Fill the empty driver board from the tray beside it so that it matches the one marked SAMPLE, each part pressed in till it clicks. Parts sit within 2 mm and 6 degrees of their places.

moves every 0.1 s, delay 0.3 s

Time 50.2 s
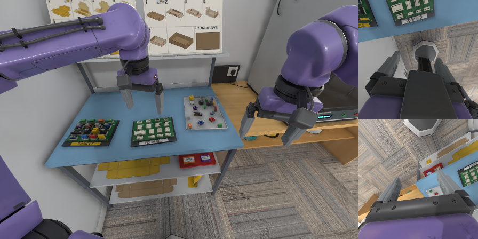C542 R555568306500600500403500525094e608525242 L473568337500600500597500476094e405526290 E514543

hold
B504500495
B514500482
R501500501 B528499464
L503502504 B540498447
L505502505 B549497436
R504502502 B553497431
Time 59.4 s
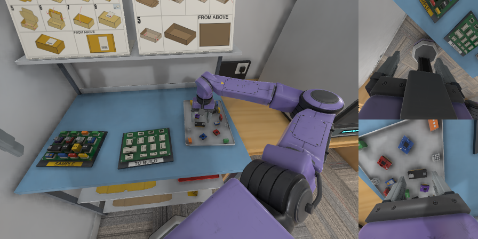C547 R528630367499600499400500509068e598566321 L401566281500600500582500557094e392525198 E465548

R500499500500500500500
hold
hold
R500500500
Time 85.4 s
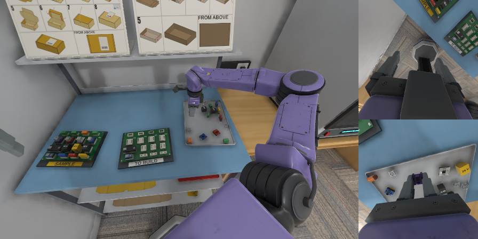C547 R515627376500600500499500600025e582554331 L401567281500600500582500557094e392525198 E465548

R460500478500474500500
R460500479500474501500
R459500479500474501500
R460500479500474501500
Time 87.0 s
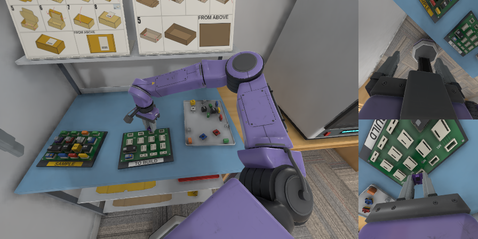C547 R462627349501600500406501535025e540547337 L401567281500600500582500557094e392525198 E465548

R461504480500474501500
R466510482500475500500
R471514485500477500500
R481514490500483500500
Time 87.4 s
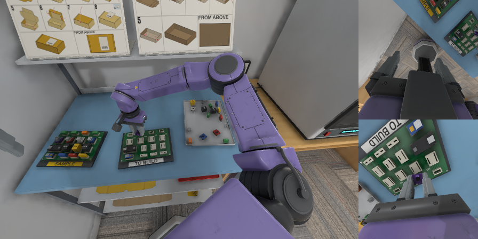C547 R449628343501600500400501507025e528548336 L401567281500600500582500557094e392525198 E465548

R490511495
hold
hold
hold
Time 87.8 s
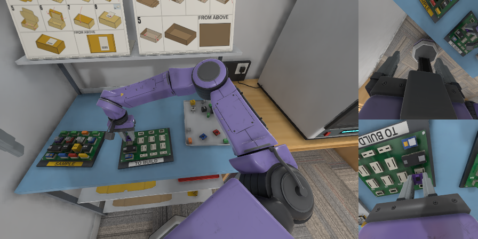C547 R441631339501600500401501487025e521551334 L401567281500600500582500557094e392525198 E465548

hold
hold
hold
hold
R501501501500501501500
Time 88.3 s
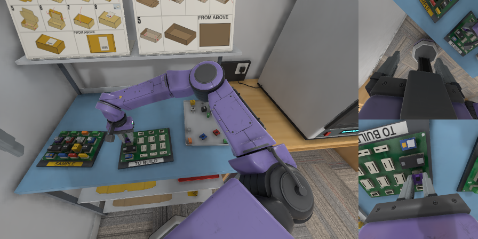C547 R441632339501600500401501485025e520551334 L401567281500600500582500557094e392525198 E465548

R500503501
R500505501
R500507501
R501512500
R500516500
R500516500
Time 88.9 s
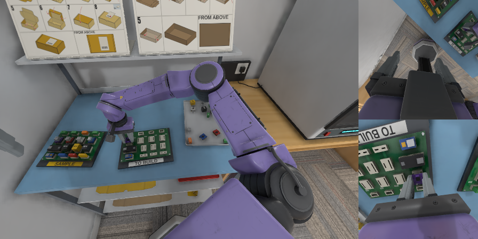C547 R441633339500600500401500486025e520552334 L401567281500600500582500557094e392525198 E465548

R500513500500500500500
R500505500
R500500500
R500499500
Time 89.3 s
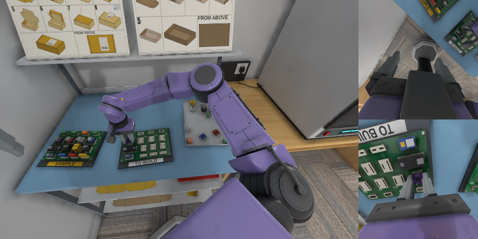C547 R440635340500600500401500486025e520553335 L400566281500600500582500557094e391525199 E465548

hold
hold
hold
hold
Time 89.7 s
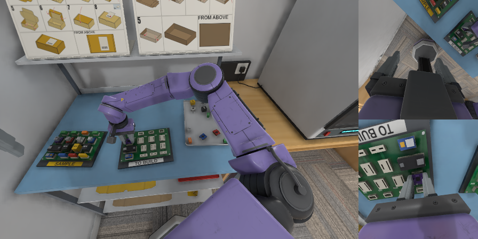C547 R441635339500600500401500486025e520553334 L401567281500600500582500557094e392525198 E465548

R500499500500500500510
R500499500500500500509
hold
hold
R500499500
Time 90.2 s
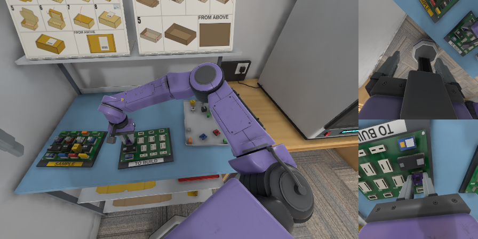C547 R441635339500600500401500486034e520553334 L401566281500600500582500557094e392525198 E465548

R500493500
R501485500
R502473500
R507466501500502500508
R524471503500507500500
